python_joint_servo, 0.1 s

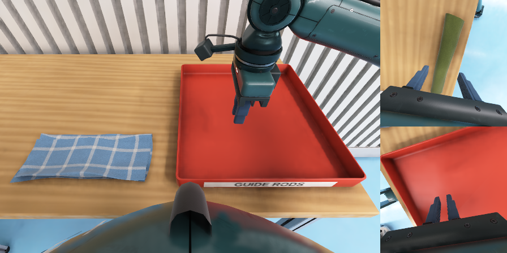R joints 90 34 -75 114 96 -103 -8, 389 -104 91, 1 1 -100, 100 -3 1, 16. L joints 88 108 -77 102 94 -100 -98, 267 574 75, 0 -1 -100, -100 6 0, 69. Torso joints 264. Base. Head 0 49. Camera 108 0 370, 66 0 -75, 0 -100 0
right.servo_j([1.579, 0.602, -1.315, 1.986, 1.672, -1.798, -0.144])
right.gripper.move(0.016)
left.servo_j([1.528, 1.878, -1.340, 1.785, 1.632, -1.751, -1.719])
left.gripper.move(0.069)
torso.move(0.264)
base.move(0.000, 0.000, 0.000)
head.move(0.000, 0.849)

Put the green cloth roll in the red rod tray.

right.servo_j([1.579, 0.601, -1.316, 1.985, 1.672, -1.798, -0.144])
left.servo_j([1.512, 1.881, -1.372, 1.778, 1.626, -1.706, -1.730])
left.gripper.move(0.074)
